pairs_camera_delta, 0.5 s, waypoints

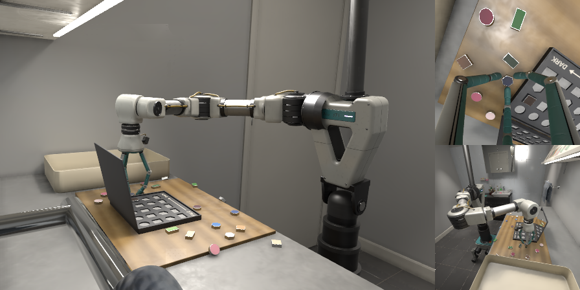R -292 162 1078, -5 98 18, 59 17 -79, 31, tips 0 -22 200, 19 11 200, -19 11 200. Base. Camera 1228, 4 -98 -18

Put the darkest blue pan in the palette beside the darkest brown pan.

position x=+0 y=+2 z=+0 rotation rx=+0.1 ry=-0.2 rz=+0.3 grip=-24 thumb thumb_x=+0 thumb_y=+10 thumb_z=+0 index index_x=-7 index_y=-4 index_z=-1 middle middle_x=+8 middle_y=-4 middle_z=+0 | base forward=+0 left=+1 turn_left=+0.0
